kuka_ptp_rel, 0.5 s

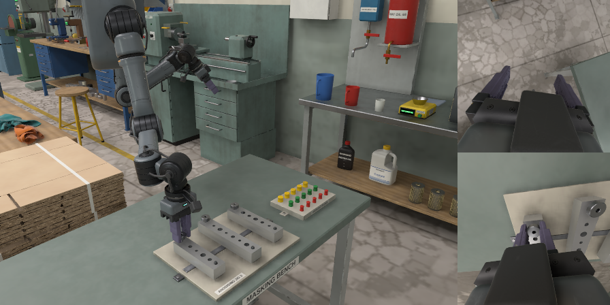R joints 6 14 94 81 -61 -98 -157, 118 -683 890, 0 0 -100, 84 55 0, 25. L joints -9 -5 4 135 -45 -92 39, 430 202 1085, 57 0 -82, 0 -100 0, 94. Torso joints 577. Base. Camera 11 -1596 1526, 24 89 -39, 96 -27 -2

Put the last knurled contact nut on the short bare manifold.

R: PTP_REL {A1 -0.39, A2 -0.04, A3 -0.38, A4 -0.28, A5 0.11, A6 0.55, A7 0.29}
R: GRIP(0.0)
